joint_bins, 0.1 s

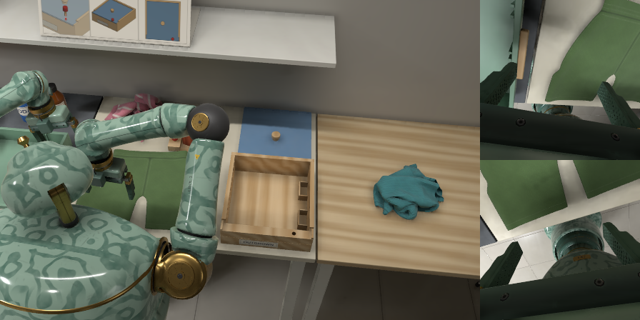R joints 145 5 -103 114 149 -82 120, 347 33 179, 0 0 -100, 0 -100 0, 110. L joints 100 53 -70 104 146 -124 103, 504 235 153, -8 -23 -97, 13 -97 22, 110. Torso joints 201. Base. Camera -340 -425 1213, 64 10 -77, 18 -98 2

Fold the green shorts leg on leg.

128 128 128 128 128 128 128 255 141 116 115 122 127 127 135 255 128 128 128 128
